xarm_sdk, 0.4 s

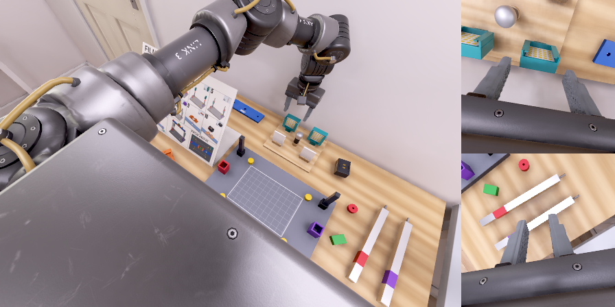R 438 -355 183, 19 44 -88, 92 -39 0, 28. L 652 139 95, 0 0 -100, 3 100 0, 70. Base. Camera 105 40 633, 41 30 -86, 59 -81 0
right.set_servo_cartesian([438.0, -354.7, 183.5, 180.0, -28.7, 67.4])
right.set_gripper_position(215)
left.set_servo_cartesian([651.5, 139.0, 94.7, -179.9, 0.2, 178.4])
left.set_gripper_position(540)
base.move(0.0, 0.0, 0.0)

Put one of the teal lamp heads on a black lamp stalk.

right.set_servo_cartesian([437.9, -354.4, 183.4, 180.0, -28.7, 67.4])
left.set_servo_cartesian([653.5, 140.5, 73.2, -179.9, 0.2, 179.1])
